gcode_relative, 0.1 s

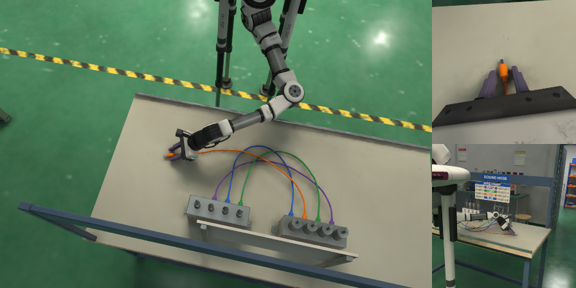R 822 -236 877, 24 -70 -67, -94 -33 1, 34. Base. Camera 1308 27 2149, -40 -7 -91, -19 98 1

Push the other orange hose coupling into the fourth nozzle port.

G91 G1 X0.0 Y0.0 Z0.0 A0.0 B0.0 C-0.2 S34.1
